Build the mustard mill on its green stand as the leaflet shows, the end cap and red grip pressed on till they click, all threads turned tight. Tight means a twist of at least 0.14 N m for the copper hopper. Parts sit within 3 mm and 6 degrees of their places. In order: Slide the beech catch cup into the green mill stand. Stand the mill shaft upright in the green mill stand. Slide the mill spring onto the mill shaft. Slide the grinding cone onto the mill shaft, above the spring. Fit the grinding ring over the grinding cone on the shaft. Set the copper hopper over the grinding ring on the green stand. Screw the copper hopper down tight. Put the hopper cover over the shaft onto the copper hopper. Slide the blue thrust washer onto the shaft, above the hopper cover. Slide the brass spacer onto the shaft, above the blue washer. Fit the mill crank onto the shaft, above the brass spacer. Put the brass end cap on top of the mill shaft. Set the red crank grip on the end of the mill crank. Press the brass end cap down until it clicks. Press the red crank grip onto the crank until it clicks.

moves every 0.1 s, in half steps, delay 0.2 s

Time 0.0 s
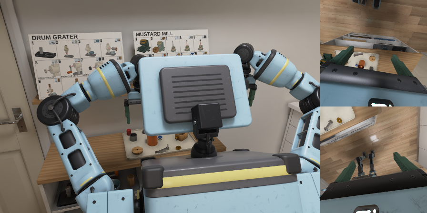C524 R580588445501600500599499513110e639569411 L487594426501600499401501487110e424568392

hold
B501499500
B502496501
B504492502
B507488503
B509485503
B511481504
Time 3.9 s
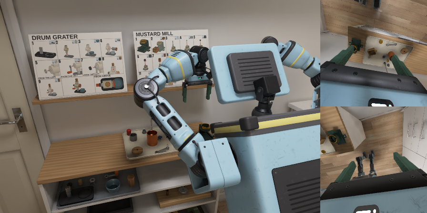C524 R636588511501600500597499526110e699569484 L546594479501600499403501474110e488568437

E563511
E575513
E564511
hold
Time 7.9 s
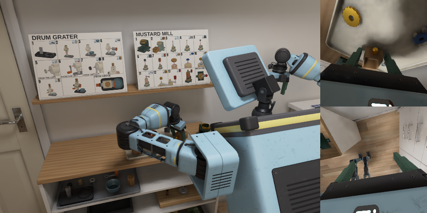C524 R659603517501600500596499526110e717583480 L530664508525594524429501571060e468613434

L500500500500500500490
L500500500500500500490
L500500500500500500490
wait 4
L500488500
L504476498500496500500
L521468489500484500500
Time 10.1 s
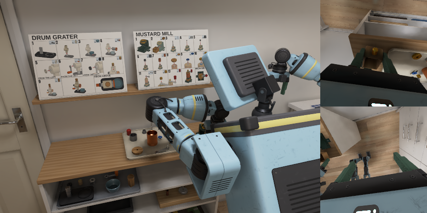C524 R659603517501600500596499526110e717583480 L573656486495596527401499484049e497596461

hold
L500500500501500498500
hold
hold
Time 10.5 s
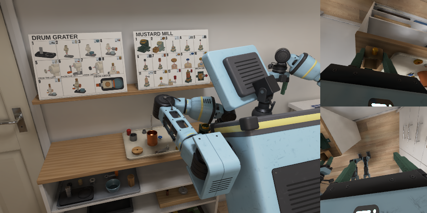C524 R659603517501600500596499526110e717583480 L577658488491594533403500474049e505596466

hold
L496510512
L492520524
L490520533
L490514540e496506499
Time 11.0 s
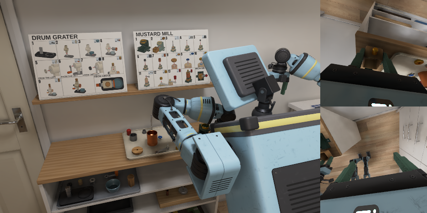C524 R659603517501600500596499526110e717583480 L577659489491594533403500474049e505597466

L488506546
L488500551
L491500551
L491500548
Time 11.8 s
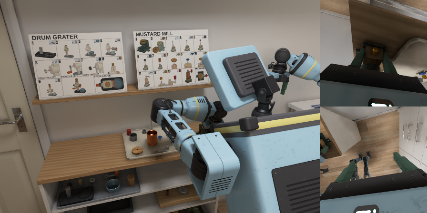C524 R659603517501600500596499526110e717583480 L571662507491594532403500474049e503600466

hold
hold
hold
L505500504501500498511
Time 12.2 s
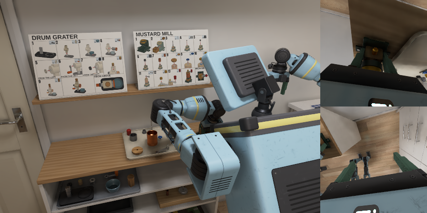C524 R659603517501600500596499526110e717583480 L570662510491594533403500474049e503601466

hold
R502500501
hold
hold
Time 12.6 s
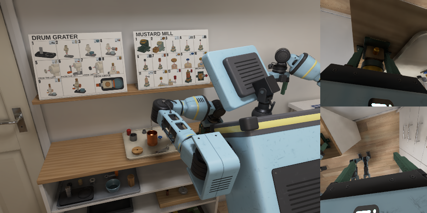C524 R659603517501600500596499526110e717583480 L571662511491594533403500474060e503601466

hold
hold
L503484490e498484496
L505468481e499476494
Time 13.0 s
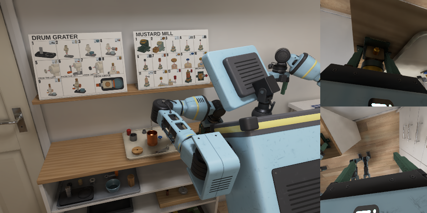C524 R659603517501600500596499526110e717583480 L571662511492594533403500474060e503601466

L505464481498504499500e498478493
L502472481496512499500
L484474478487536500500
L466474472478562499500
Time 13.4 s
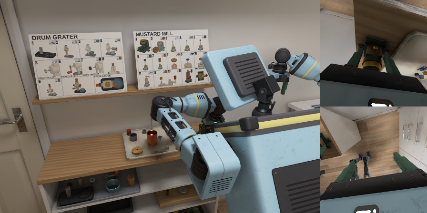C524 R659603517501600500596499526110e717583480 L572656507493594533403501477060e503597465

L451476472474574501500
L441478475474578505500
L436482481476580509500e462504471
L432486491477582513500e477498480
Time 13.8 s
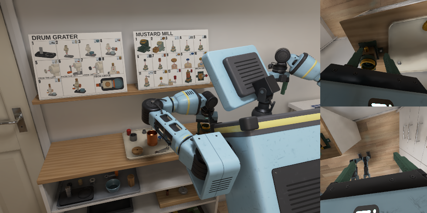C524 R659603517501600500596499526110e717583480 L563650501504598518403500523060e493598459

L427490497477584517500
L421494505479586521500
L416498514483588525500
L412502523489592527500e495494494
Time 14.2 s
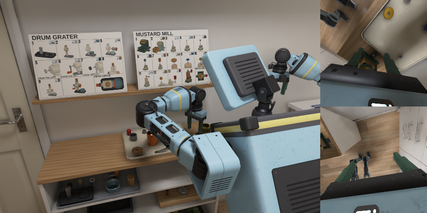C524 R659603517501600500596499526110e717583480 L548647500500600499435501576060e487599454

L409506531493594530500e492494491
L405508538499596532500e482496481
L400512545504598531500e470502470
L397512549509600527500e454512452
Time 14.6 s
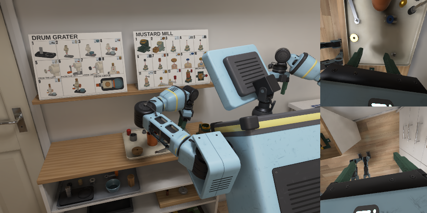C524 R659602517501600500596499526110e717582480 L528648506478598500500500600060e485598452

L398510551515602527500e443512433
L401510548519598522500
L404506543521594519500e438524407
L421502530520578513500e452518415
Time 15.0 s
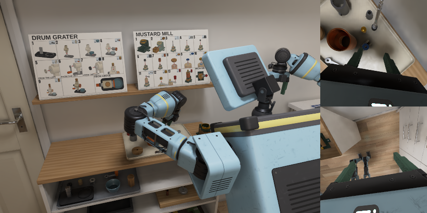C524 R659603517501600500596499526110e717583480 L506651516470591529569500572060e475600442

L443500519517558508500e465516430
L469498511510534503500
hold
L499500502502502501500
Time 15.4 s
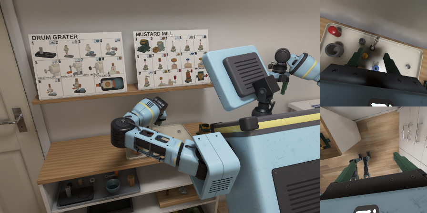C524 R659603517501600500596499526110e717583480 L490652522485584552596500528060e465605425

L500500500
hold
hold
hold
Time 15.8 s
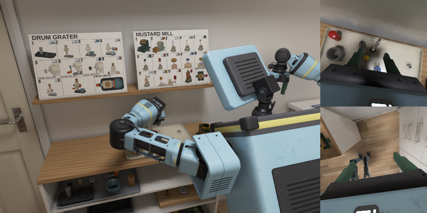C524 R659603517501600500596499526110e717583480 L490651523486583554597500526060e464605423

L498510509500500500470
L495520519
L495524524
L493524525
L493522522
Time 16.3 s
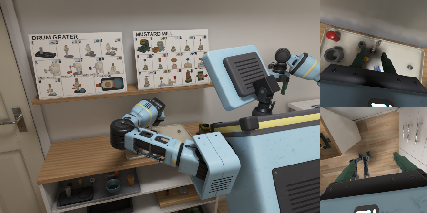C524 R659603517501600500596499526110e717583480 L489654524486583554597500526039e464606425

L495518519
L497510510
hold
hold
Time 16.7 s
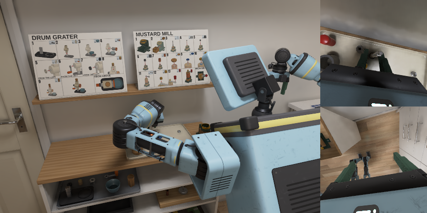C524 R659603517501600500596499526110e717583480 L488658529486583554597500526030e466608429

L500498500500500500470
hold
L500500500
hold
hold
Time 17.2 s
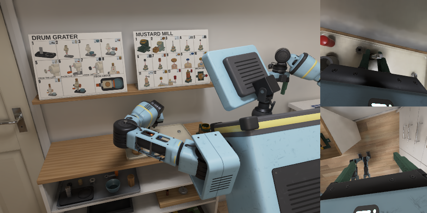C524 R659603517501600500596499526110e717583480 L488659530486583554597500526015e466608429

hold
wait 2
L500484500
L502468497
L516468489
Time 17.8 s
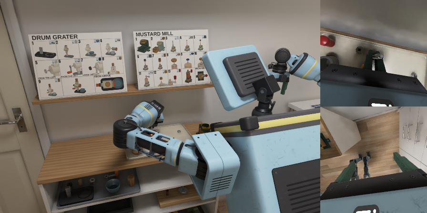C524 R659603517501600500596499526110e717583480 L488659530486583554597500526008e466608429

L534480476
L561478463503500500500e499482492
L586472457507500500500
L600464461510500503500
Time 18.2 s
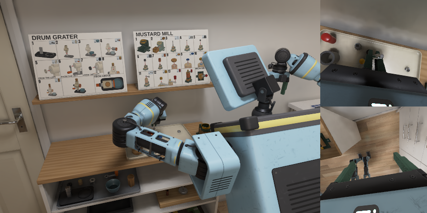C524 R659603517501600500596499526110e717583480 L493653526486583554597500526008e466606428

L604460469510500503500
L606456480510500503500
L607454491509500502500e542460557
L610456498504500501500
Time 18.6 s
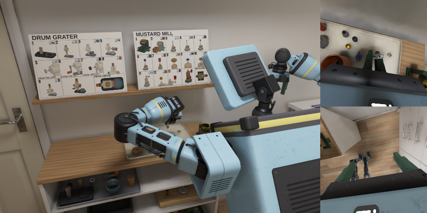C524 R659603517501600500596499526110e717583480 L515644518484578560597499526008e467602430

L610460504
L611466509498500499500
L614472512494500498500
L614484509490500497500e591472569
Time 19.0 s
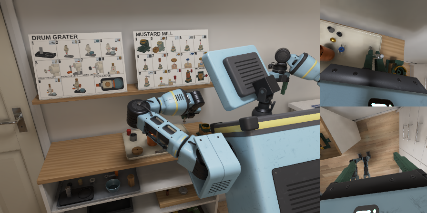C524 R659603517501600500596499526110e717583480 L540635517484576562597500526008e478593444

L610498504488500496500e588480560
L587508498490500497500e570490543
L558512494491500498500
L526508495494502498500
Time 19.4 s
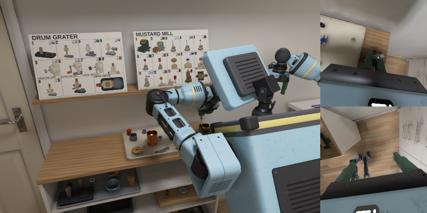C524 R659603517501600500596499526110e717583480 L564633518485581556597500526008e498587459

L507502498
hold
hold
hold
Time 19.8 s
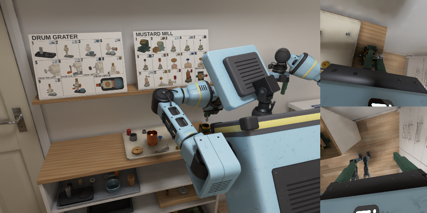C524 R659603517501600500596499526110e717583480 L569634518486583553597500526008e504587462

L497514500
L496528499
L496532499
L498528499
L498526499
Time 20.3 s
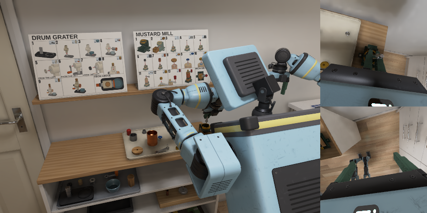C524 R659603517501600500596499526110e717583480 L569637518486583553597500526008e503589463

L500526500
L500524500
L500520500
L500514500
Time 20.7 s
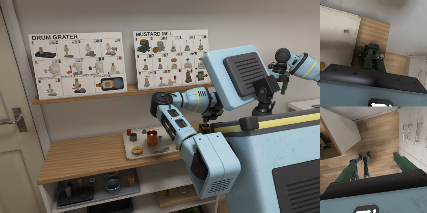C524 R659603517501600500596499526110e717583480 L568643517486583553597500526008e503592464

hold
hold
L500500500500500500524
hold
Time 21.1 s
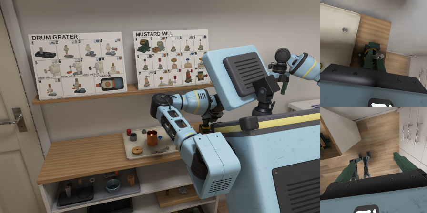C524 R659603517501600500596499526110e717583480 L568646517486583554597500526008e503594464

hold
hold
hold
hold
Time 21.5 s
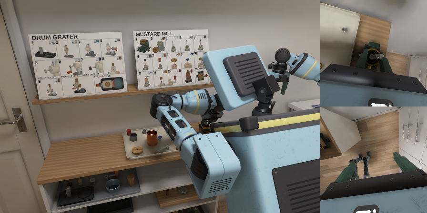C524 R659603517501600500596499526110e717583480 L568646517486583554597500526032e503594464

L504488488
L506476472
L501476456e494476488
L490484447
L463502456496498499500
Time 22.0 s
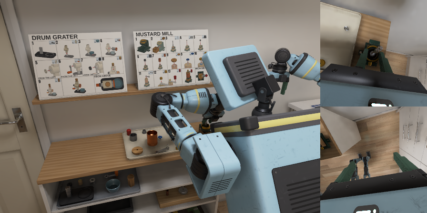C524 R659603517501600500596499526110e717583480 L569643513486583554597500525032e503592463

L435522476
L416534508496500499500
L408536538
L412536556497500500500
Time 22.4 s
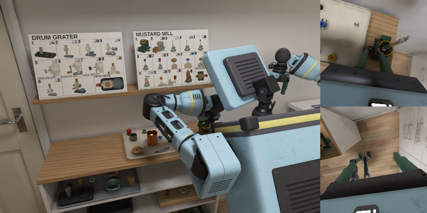C524 R659603517501600500596499526110e717583480 L559644506486584552597500526032e494592458

L419538566e465528476
L428540571498500499500e478528486
L437542570498500499500e489524494
L455538556496500499500e499522504
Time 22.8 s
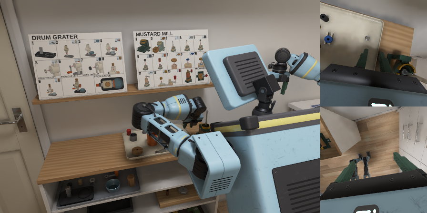C524 R659602517501600500596499526110e717582480 L540653519486585550597500526032e483599451

L474524538
L488512519
L496506505500500500500
hold
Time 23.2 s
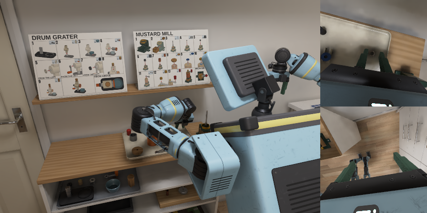C524 R659603517501600500596499526110e717583480 L532660530487587548597500526032e482604451

hold
hold
L499510502
L498522503
L496528505
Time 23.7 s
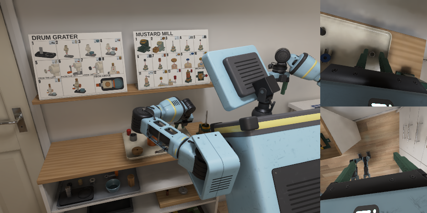C524 R659603517501600500596499526110e717583480 L531660530487587548597500526032e482604451

L498524503
L500514503
hold
L500500500
